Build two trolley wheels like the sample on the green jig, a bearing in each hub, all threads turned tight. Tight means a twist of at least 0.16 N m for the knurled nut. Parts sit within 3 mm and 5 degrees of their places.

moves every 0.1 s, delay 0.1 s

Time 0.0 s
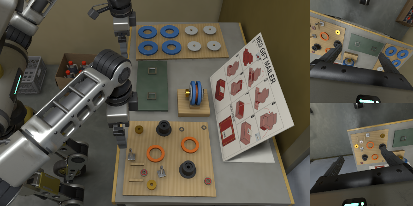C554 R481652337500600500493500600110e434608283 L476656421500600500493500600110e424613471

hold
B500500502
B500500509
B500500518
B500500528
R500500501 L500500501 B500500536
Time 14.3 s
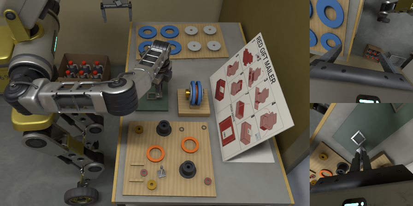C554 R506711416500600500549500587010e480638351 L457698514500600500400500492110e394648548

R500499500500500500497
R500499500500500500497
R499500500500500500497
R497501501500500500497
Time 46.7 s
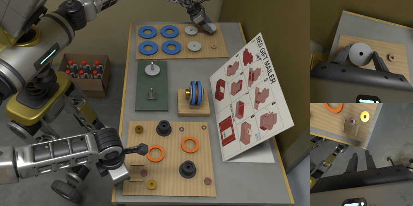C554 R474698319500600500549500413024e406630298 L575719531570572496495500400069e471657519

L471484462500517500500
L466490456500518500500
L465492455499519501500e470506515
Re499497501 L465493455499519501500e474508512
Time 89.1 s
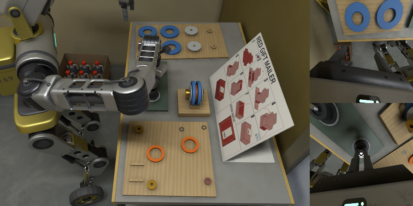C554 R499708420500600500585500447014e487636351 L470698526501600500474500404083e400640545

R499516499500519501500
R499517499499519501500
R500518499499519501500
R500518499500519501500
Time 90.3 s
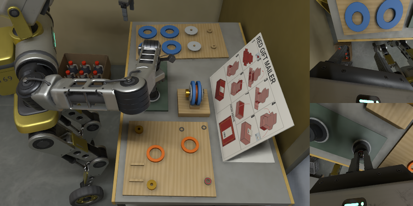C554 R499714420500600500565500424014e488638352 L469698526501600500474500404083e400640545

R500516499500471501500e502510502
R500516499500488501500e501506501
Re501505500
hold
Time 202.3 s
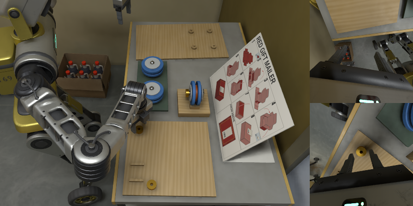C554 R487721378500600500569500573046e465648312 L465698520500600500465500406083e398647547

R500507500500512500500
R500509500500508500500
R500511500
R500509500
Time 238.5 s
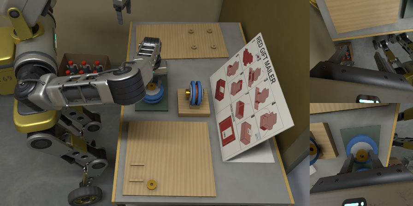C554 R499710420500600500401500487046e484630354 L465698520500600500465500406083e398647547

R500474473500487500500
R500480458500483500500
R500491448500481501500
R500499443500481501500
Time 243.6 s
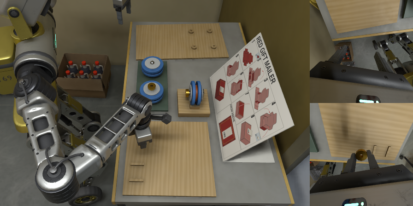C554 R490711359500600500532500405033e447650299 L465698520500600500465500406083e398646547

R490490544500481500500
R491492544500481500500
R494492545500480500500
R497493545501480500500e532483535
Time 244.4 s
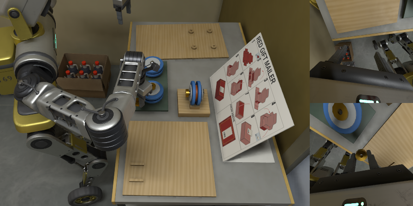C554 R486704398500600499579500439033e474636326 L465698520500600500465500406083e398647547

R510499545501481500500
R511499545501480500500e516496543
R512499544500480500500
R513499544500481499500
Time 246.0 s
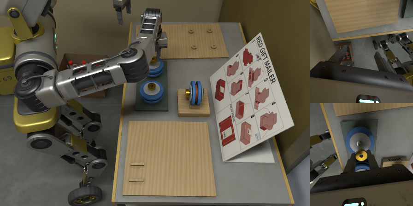C554 R500704452500600500599500517033e486640382 L465698520500600500465500406083e398647547

hold
R500500502
R499501506
R498503511
R497505513
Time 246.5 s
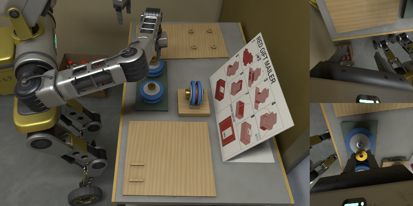C554 R500704453500600500599500517033e486640383 L465698520500600500465500406083e398647547

R498507509
R499507504
R500507501
R500507501
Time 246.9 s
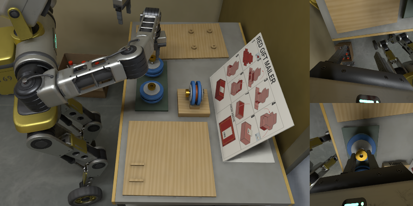C554 R499707457500600500599500517033e485642387 L465698520500600500465500406083e398647547

R500506500
R500504500
R500502500
R500501500
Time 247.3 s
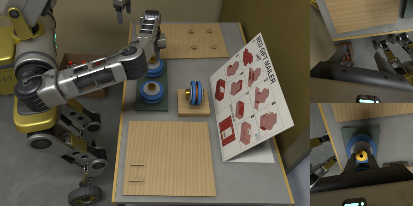C554 R499709457500600500599500517033e485643387 L465698520500600500465500406083e398647547

hold
hold
R500501500500522500500
R500501500500545500500
R500501500500554500500
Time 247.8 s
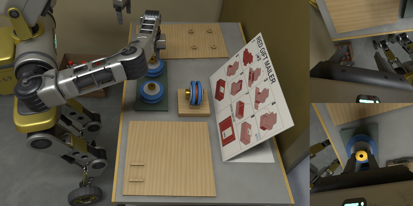C554 R499709457500600500600500495033e485643387 L465698520500600500465500406083e398647547

R500501500500554500500e498491501
R500501500500554500500
R500501500500554500500
R500501500500554500500
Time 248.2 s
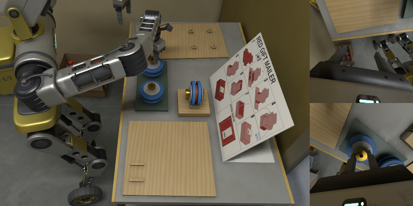C554 R499709457500600500566500425033e484640388 L465698520500600500465500406083e398647547

R500501500500554500500
R500501500500554500500
R500501500500554500500
R500501499500554500500
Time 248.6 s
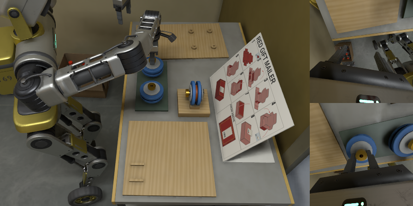C554 R499709457500600500492500400033e484638389 L465698520500600500465500406083e398647547

R500501499500554500500
R500501500499554500500
R500501500499554500500
R500501499500554500500
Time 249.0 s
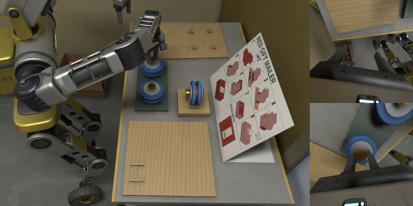C554 R499709458500600500423500436033e483635389 L465698520500600500465500406083e398647547

R500501499500550500500
R500501499500532501500
hold
hold
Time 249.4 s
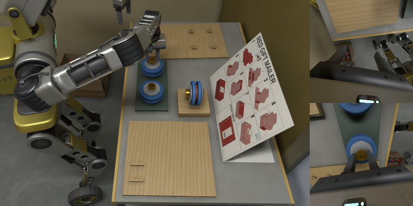C554 R499709457500600501401500488033e482633390 L465698520500600500465500406083e398647547

R500501499499500500500
hold
hold
R500501499500499500511
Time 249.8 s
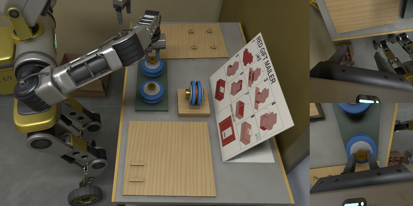C554 R499709458500600500401500489033e482633390 L465698520500600500465500406083e398647547

hold
hold
hold
R500500501500496500500
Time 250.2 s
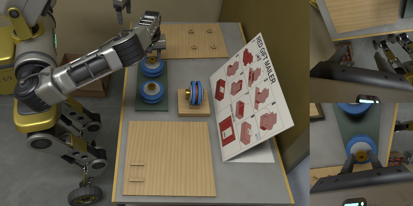C554 R499710457500600501401500488044e482633390 L465698520500600500465500406083e398647547

R500500501500477500500
R500500500500457500500
R500500500500447500500
R500500500500445500500
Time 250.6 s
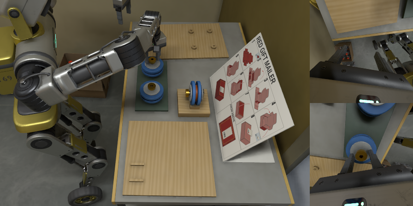C554 R499710457500600501414500448044e483634390 L465698520500600500465500406083e398647547

R500500500500444500500e501503500
R500500500500444500500
R500500500500444499500
R500500500500445499500
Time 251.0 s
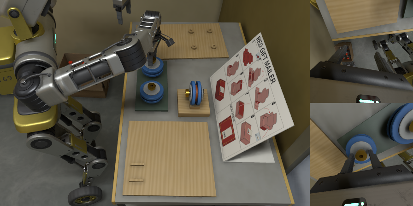C554 R499710457500600500480500402044e483637389 L465698520500600500465500406083e398647547

R500500500500444500500
R500500500500444500500
R500500500500445500500
R500500500500445500500
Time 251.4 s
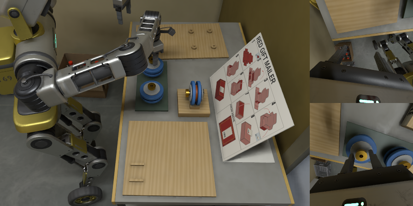C554 R499710457500600500558500419044e484640388 L465698520500600500465500406083e398647547

R500500500500444500500
R501500500500444500500
R500500500500444500500
R500501500500444500500
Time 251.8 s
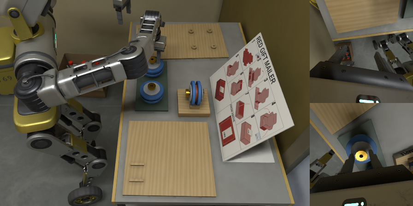C554 R499710457500600500599500487044e485643388 L465698520500600500465500406083e398647547

R500500500500444500500
R500500500500445500500
R500500500500445500500
R500500500500444500500
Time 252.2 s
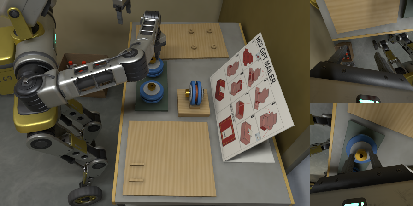C554 R499710457500600500577500564044e485645387 L465698520500600500465500406083e398647547

R500500500500444500500
R500500500500444500500
R500500500500444500500e500500501
R500500500500445500500
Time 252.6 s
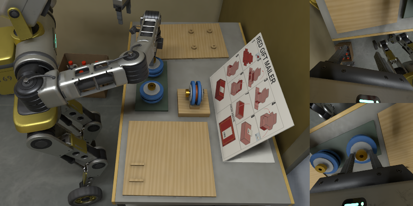C554 R499710457500600500505500600044e486647387 L465698520500600500465500406083e398647547

R500500500500445500500
R500500500500444500500
R500501500500444500500
R500500500500448500500
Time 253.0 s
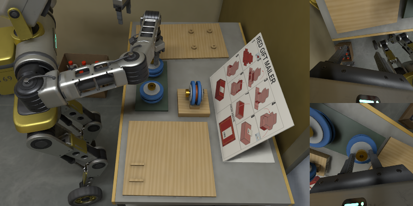C554 R499710457500600500430500572044e486648387 L465698520500600500465500406083e398647547

R500500500500467500500
hold
hold
R500500500500500500485
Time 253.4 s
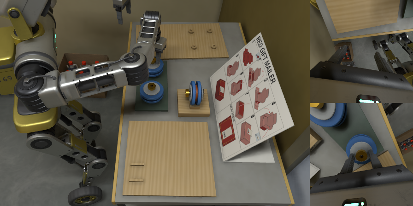C554 R499710457500600500408500540044e486649387 L465698520500600500465500406083e398647547

hold
hold
hold
R500500500500504500500
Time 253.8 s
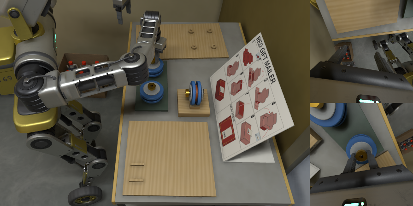C554 R499710457500600500408500539033e486649387 L465698520500600500465500406083e398647547

R500500500500523500494
R500500500500544500500
R500500500500554500500
R500500500500556500500
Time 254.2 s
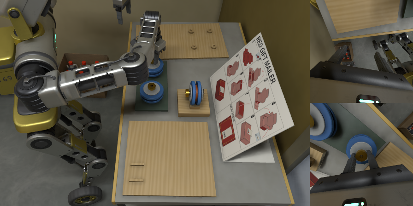C554 R499710457500600500433500574033e486648387 L465698520500600500465500406083e398647547

R500500500500556500500e499493500
R500500500500556500500
R500500500500556500500
R500500499500557500500
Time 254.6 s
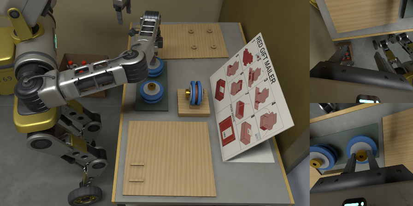C554 R499710457500600500509500600033e486646387 L465698520500600500465500406083e398647547

R500500499500557500500
R500500499500556500500
R500500500500556500500
R500500500500556500500
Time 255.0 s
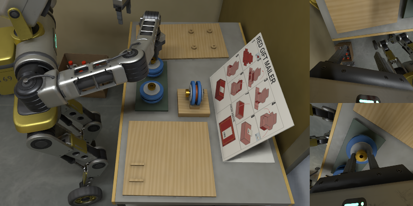C554 R499710457500600501580499560033e485645387 L465698520500600500465500406083e398647547

R500500499500556500500
R500500499500557500500
R500500499500557501500e499493503
R500500500499556501500
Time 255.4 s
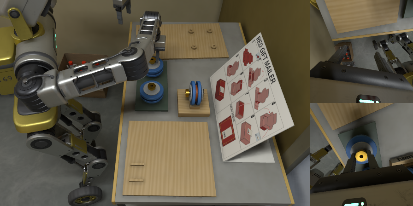C554 R499710457500600501598500481033e485644387 L465698520500600500465500406083e398647547

R500500500499556500500
R500500500499556500500
R500500499500556500500
R500500499500556500500
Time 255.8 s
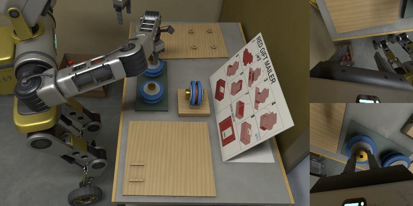C554 R499710458500600500553500415033e485641388 L465698520500600500465500406083e398647547

R500500499500557500500
R500500500500557500500
R500500500500556500500
R500500500500556500500e496489504
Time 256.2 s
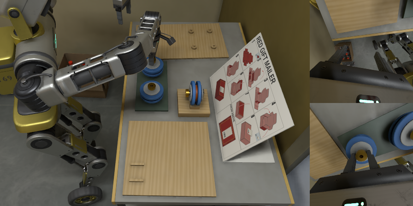C554 R499710457500600501473501404033e484639388 L465698520500600500465500406083e398647547

R500500500500556500500
R500500500500556500500
R500500500500556500500
R500500500500553500500
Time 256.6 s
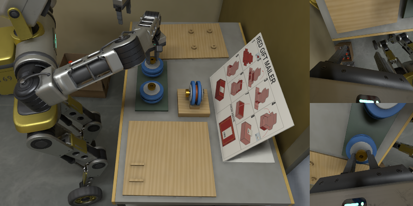C554 R499710457500600500411500455033e482635390 L465698520500600500465500406083e398647547

R500500500500534500500
hold
hold
R500500500500500500500
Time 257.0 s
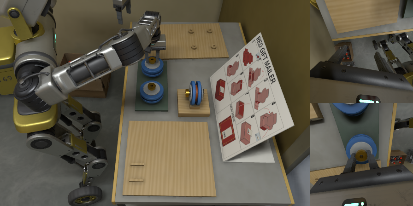C554 R499710457500600500400500493033e482633391 L465698520500600500465500406083e398647547

R500500500500500500512
hold
R500500500500496500500
R500500500500477500500
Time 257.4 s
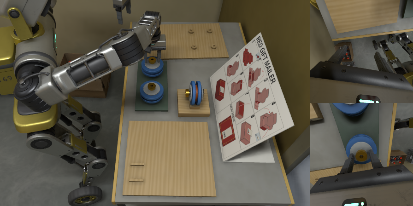C554 R499710457500600500400500493045e482633391 L465698520500600500465500406083e398647547

R500500500500457500500
R500500500500447500500
R500500500500444500500
R500500500500444500500
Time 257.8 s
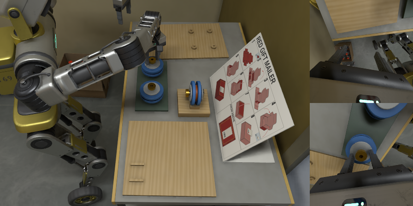C554 R499710457500600500423500436045e483635390 L465698520500600500465500406083e398647547

R500500500500445500500
R500500500500445500500
R501500500500444499500
R500500500500444500500
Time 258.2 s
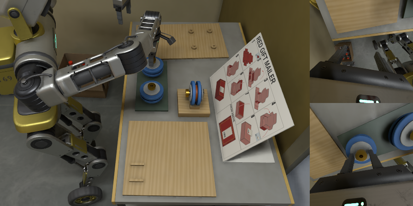C554 R499710457500600500495500400045e484639389 L465698520500600500465500406083e398647547

R500500500500444500500
R500500500500444500500
R500500500500444500500
R500500500500445500500
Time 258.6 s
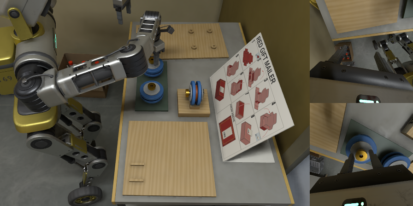C554 R499710457500600500570500429045e485642388 L465698520500600500465500406083e398647547

R500500500500445500500
R500501500500444500500e500501499
R500500500500444500500
R500499500500444500500
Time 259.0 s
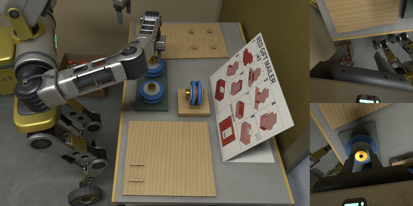C554 R499710457500600500600500503045e485643388 L465698520500600500465500406083e398647547

R500500500500444500500
R500500500500445500500
R500500500500445500500
R499500500500444500500
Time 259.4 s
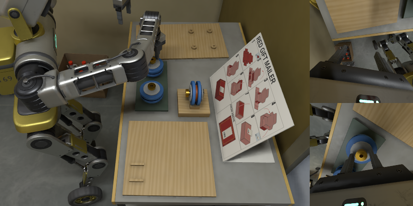C554 R499710457500600500566500575045e485645387 L465698520500600500465500406083e398647547

R500501500500444500500
R500500500500444500500
R500500500500444500500
R500500500500444500500
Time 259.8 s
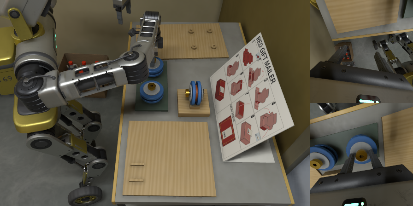C554 R499710457500600501490500599045e486647387 L465698520500600500465500406083e398647547

R500500500500445500500
R500500500500445500500
R500500500500448500500
R501500500500467500500
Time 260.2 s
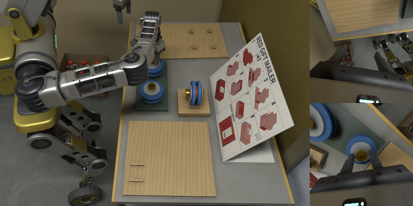C554 R499710457500600501421499561045e486649386 L465698520500600500465500406083e398647547

hold
R500500500500498500500
R499500500500500500484
hold
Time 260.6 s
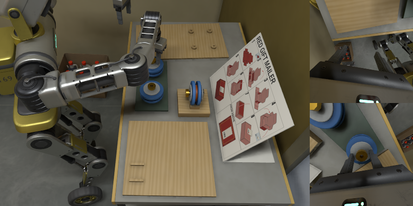C554 R499710457500600500410499544040e486649386 L465698520500600500465500406083e398647547

hold
hold
R500500500500504500494
R500500500500523500500e500496501
R500500500500543500500
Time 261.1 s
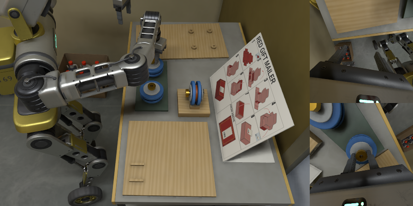C554 R499710457500600501411500546033e486649386 L465698520500600500465500406083e398647547

R500500500500553500500
R500500500500556500500
R500500500500556500500
R500500499500556500500
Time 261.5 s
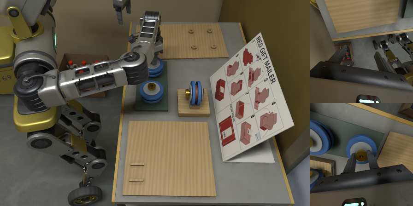C554 R499710457500600501463500593033e486648387 L465698520500600500465500406083e398646547

R500500499500556500500e499493501
R500500499500556501500
R500500499499556501500
R500500499499556500500
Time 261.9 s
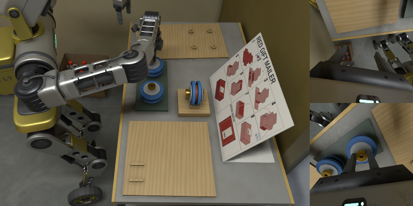C554 R499710457500600501543499590033e486646387 L465698520500600500465500406083e398647547

R500500499499556500500
R500500499500556500500
R500500499500556500500
R500500499500556501500
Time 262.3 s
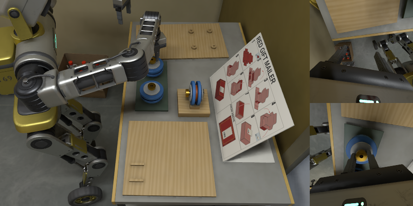C554 R499710457500600501596500530033e485644387 L465698520500600500465500406083e398647547

R500501500499556501500
R500501500499556500500
R500500499499556500500
R500500499500556500500e498491500
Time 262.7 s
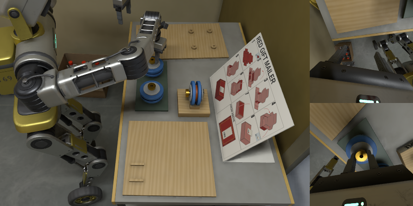C554 R499710458500600500586500450033e485643388 L465698520500600500465500406083e398647547

R500500499500556500500
R500501500500555500500
R500501500500556500500
R500500500500556500500
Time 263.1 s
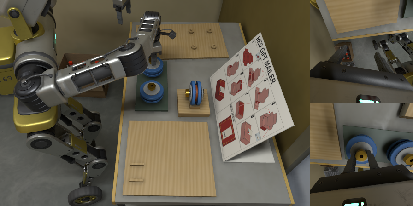C554 R499710457500600501522501403033e484640388 L465698520500600500465500406083e398647547

R500500500500556500500
R500500500500556500500
R500500500500556500500
R500500500500556500500
